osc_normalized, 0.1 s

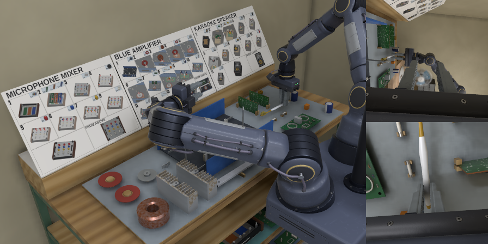R 482 -353 894, 0 0 -100, 100 -8 0, 10. L 568 65 1086, 16 -99 -1, 0 0 100, 32. Base. Camera -377 949 1730, 65 -55 -51, -67 -74 -6

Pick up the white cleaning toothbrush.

[0.020, 0.107, 0.073, 0.000, 0.003, -0.163, 1.00, 0.000, 0.000, 0.000, 0.000, 0.000, 0.000, 0.41, 0.000, 0.000, 0.000]
